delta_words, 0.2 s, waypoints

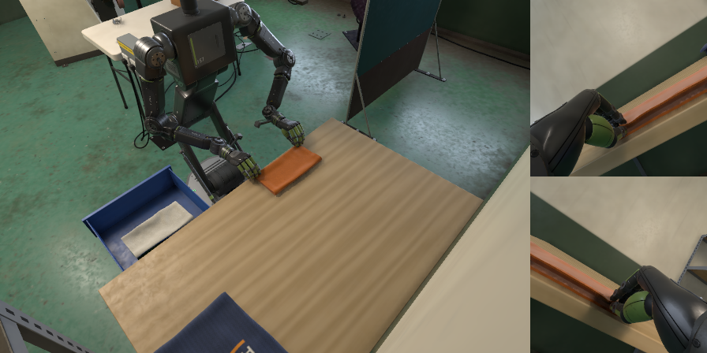R -82 1027 908, 61 61 -50, 42 -79 -45, 0, tips 16 39 124, 22 52 126, 3 51 125, -13 47 121, -28 49 109. L 97 1027 1073, 44 61 -65, -41 79 46, 0, tips 15 -38 124, 20 -52 126, 4 -50 125, -13 -47 122, -28 -48 110. Base. Camera 1849, -3 76 65, 100 5 0

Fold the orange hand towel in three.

R left 8 down 1 away 9 tipnear 1 tipright 1t504532483i497478490m501492496l500501500 L left 9 down 1 away 10 tipnear 1 tipright 1 open 1t504467483i499522489m501509495r500500500l500500500 B500500500
